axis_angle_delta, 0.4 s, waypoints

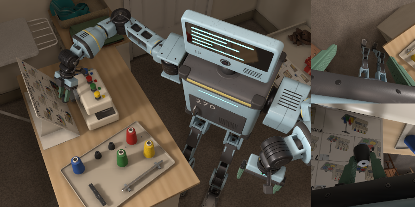R 327 -682 216, 41 -6 -91, 14 99 0, 30. L 388 254 406, 1 -1 -100, 7 -100 1, 110. Base. Camera 961 176 1430, -54 -30 -79, -50 87 1

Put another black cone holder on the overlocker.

right position: -12.5 -10.2 2.8; rotation: -0.03 0.01 1.00 11.2; gripper: 2.4
left position: 0.0 0.0 0.1; rotation: 0.67 -0.74 -0.02 0.1
base: 0.0 0.0 0.0
